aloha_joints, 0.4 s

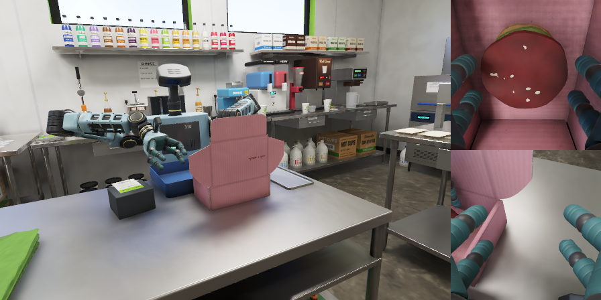R joints 138 65 -122 134 -122 48 -23, 522 -153 165, 83 29 -47, 33 -94 0, 66, tips 19 -41 131, 19 41 131, -19 41 131, -19 -41 131. L joints 116 9 -115 64 -58 84 47, 548 47 61, 0 0 -100, 100 -1 0, 84, tips 19 50 131, 19 -50 131, -19 -51 131, -19 50 131. Torso joints 569. Base. Camera 1343 -354 390, -88 42 -24, 44 90 -5
[2.029, 0.163, -2.015, 1.121, -1.007, 1.471, 0.817, 0.76, 0.019, 0.050, 0.131, 0.019, -0.050, 0.131, -0.019, -0.051, 0.131, -0.019, 0.050, 0.131, 2.412, 1.138, -2.135, 2.340, -2.137, 0.835, -0.403, 0.59, 0.019, -0.041, 0.131, 0.019, 0.041, 0.131, -0.019, 0.041, 0.131, -0.019, -0.041, 0.131, 0.569, 0.000, 0.000, 0.000]

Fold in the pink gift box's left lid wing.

[2.064, 0.148, -1.990, 1.069, -0.987, 1.536, 0.797, 0.76, 0.019, 0.051, 0.131, 0.019, -0.051, 0.131, -0.019, -0.050, 0.131, -0.019, 0.051, 0.131, 2.413, 1.139, -2.135, 2.341, -2.137, 0.835, -0.403, 0.59, 0.019, -0.041, 0.131, 0.019, 0.041, 0.131, -0.019, 0.041, 0.131, -0.019, -0.041, 0.131, 0.569, 0.000, 0.000, 0.000]
